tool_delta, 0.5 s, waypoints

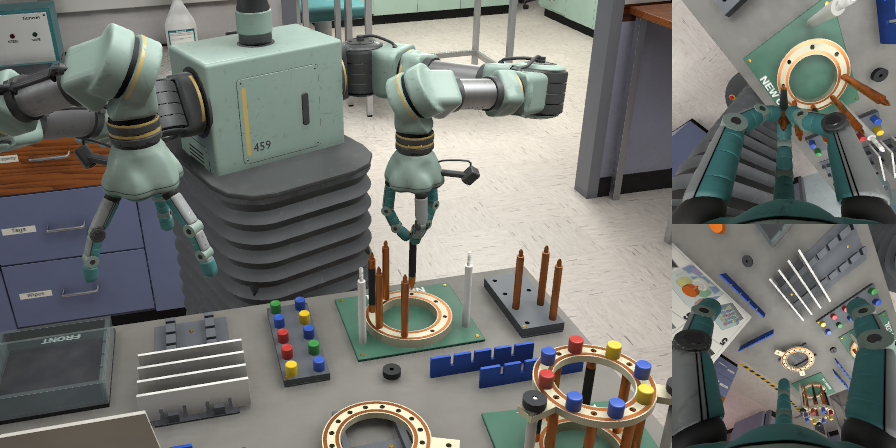R -242 458 810, 0 100 0, 85 0 53, 142, tips 0 -82 147, 71 41 147, -71 41 147. L 107 589 1078, 0 100 0, 19 0 -98, 6, tips 0 11 146, 10 -6 146, -10 -5 146. Base. Camera 730, -2 47 88, 100 3 0

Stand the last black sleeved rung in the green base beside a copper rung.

R500500500 L500500520500500500494t500487493i483510489m517510489 B500500500
